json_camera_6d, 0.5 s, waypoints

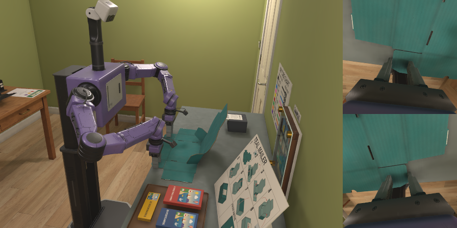R -71 239 1399, 0 88 48, -19 47 -86, 42. L -11 114 1692, -4 95 32, -18 31 -93, 42. Base. Camera 795, 2 -92 -40
{"right": {"position": [-0.071, 0.239, 1.399], "rotation": [0.982, 0.090, -0.168, -0.191, 0.468, -0.863], "gripper": 0.042}, "left": {"position": [-0.011, 0.114, 1.692], "rotation": [0.983, 0.092, -0.162, -0.183, 0.311, -0.933], "gripper": 0.042}, "base": [0.000, 0.000, 0.000]}

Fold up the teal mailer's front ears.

{"right": {"position": [-0.066, 0.193, 1.401], "rotation": [0.982, 0.087, -0.166, -0.187, 0.526, -0.830], "gripper": 0.040}, "left": {"position": [-0.013, 0.084, 1.656], "rotation": [0.983, 0.095, -0.160, -0.179, 0.245, -0.953], "gripper": 0.041}, "base": [0.000, 0.000, 0.000]}
